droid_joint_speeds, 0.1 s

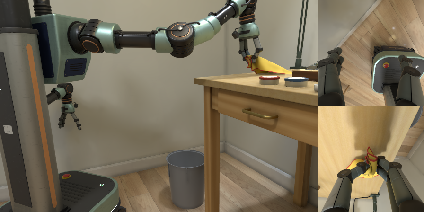R joints 48 75 56 50 -109 -94, 393 -775 825, 17 -13 -98, 58 82 -1, 0, tips 0 -9 146, 12 4 147, -12 4 147. L joints -14 0 123 0 -109 90, 329 238 466, 0 0 -100, 0 -100 0, 126, tips 0 75 145, 12 -74 147, -12 -74 147. Torso joints 393. Camera -653 -830 855, 88 42 -21, 42 -91 -5

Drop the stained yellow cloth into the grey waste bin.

[-0.68, 0.11, 0.73, 0.58, 0.55, 0.47, 1.00, 0.000, 0.000, 0.000, 0.000, 0.000, 0.000, 0.000, 0.000, 0.000, 0.00, -0.02, 0.00, -0.02, 0.00, -0.01, 0.00, 0.000, 0.000, 0.000, 0.000, 0.000, 0.000, 0.000, 0.000, 0.000, 0.000]
